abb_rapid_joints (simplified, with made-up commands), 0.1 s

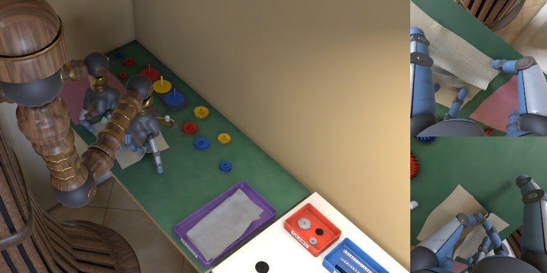R joints -77 2 30 93 -2 -94 -138, 401 103 815, 1 -1 -100, -100 -8 -1, 0, tips 0 1 176, 115 0 177, 0 21 176, -116 0 177. L joints 1 -29 4 116 2 -87 -1, 311 278 798, 1 0 -100, -100 -8 -1, 90, tips 0 55 178, 139 0 163, 0 -54 179, -144 0 160. Torso joints 575. Base. Camera 47 -1104 2297, 29 59 -75, 91 -41 3
T_ROB_R: MoveAbsJ [-76.9,1.9,30.4,92.9,-1.7,-94.4,-138.2], v10, fine, tool0;
T_ROB_R: g_MoveTo 0.1;
T_ROB_R: Set_thumb [0.0,1.4,175.8];
T_ROB_R: Set_index [115.1,0.0,177.2];
T_ROB_R: Set_middle [0.3,21.1,176.4];
T_ROB_R: Set_ring [-116.0,0.0,177.1];
T_ROB_L: MoveAbsJ [1.2,-29.1,4.2,116.5,2.1,-87.0,-0.6], v10, fine, tool0;
T_ROB_L: g_MoveTo 90.0;
T_ROB_L: Set_thumb [0.0,55.3,178.3];
T_ROB_L: Set_index [139.4,0.0,163.3];
T_ROB_L: Set_middle [-0.4,-54.3,178.8];
T_ROB_L: Set_ring [-143.7,0.0,159.7];
Set_torso [574.7];
Set_base [0.0,0.0,0.0];

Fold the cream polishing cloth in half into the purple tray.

T_ROB_R: g_MoveTo 0.0;
T_ROB_R: Set_thumb [0.0,8.1,171.3];
T_ROB_R: Set_index [115.9,0.0,177.2];
T_ROB_R: Set_middle [0.2,8.2,169.8];
T_ROB_R: Set_ring [-116.0,0.0,176.8];
T_ROB_L: MoveAbsJ [1.2,-29.1,4.2,116.5,2.1,-87.4,-0.6], v20, fine, tool0;
T_ROB_L: g_MoveTo 89.2;
T_ROB_L: Set_thumb [0.0,57.1,179.0];
T_ROB_L: Set_index [142.4,0.0,160.3];
T_ROB_L: Set_middle [0.1,-51.9,178.5];
T_ROB_L: Set_ring [-145.1,0.0,158.3];
Set_base [-0.1,-0.1,0.0];
